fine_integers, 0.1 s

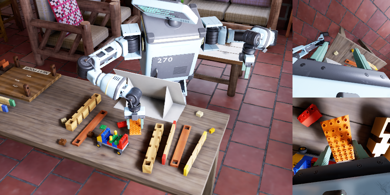R 428 -292 70, 1 -1 -100, 14 99 -1, 63. L 380 339 312, 1 -1 -100, 97 -26 1, 75. Base. Camera 1785 -447 1244, -80 13 -58, 18 98 -2
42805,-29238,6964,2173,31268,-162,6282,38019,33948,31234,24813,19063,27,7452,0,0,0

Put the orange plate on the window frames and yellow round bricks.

43373,-30155,9475,-438,31323,-209,5300,38011,33966,31259,24812,19064,33,7452,1,-4,0
